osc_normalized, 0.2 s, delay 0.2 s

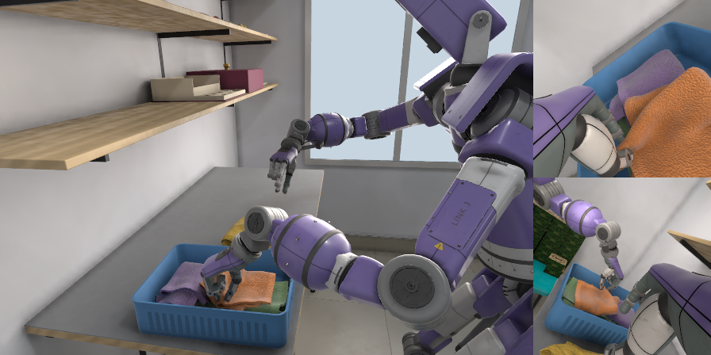R 502 -129 211, 9 40 -91, 20 89 41, 27, tips 15 18 124, 15 77 126, 7 43 75, -10 40 66. L 573 214 75, 2 0 -100, -100 -7 -2, 0, tips 16 -38 122, 16 -57 124, 7 -45 63, -10 -42 56. Base. Camera 317 816 569, 22 -92 -32, -97 -23 -3

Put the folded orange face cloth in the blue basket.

[0.000, 0.000, 0.000, 0.000, 0.000, 0.000, 0.43, 0.000, 0.000, 0.000, 0.000, 0.000, 0.000, 0.000, 0.000, 0.000, 0.000, 0.000, 0.000, 0.000, 0.000, 0.000, 0.000, 0.000, 0.000, 1.00, 0.000, 0.000, 0.000, 0.006, 0.005, 0.001, 0.000, 0.000, 0.000, 0.000, 0.000, 0.000, 0.000, 0.000, 0.000]
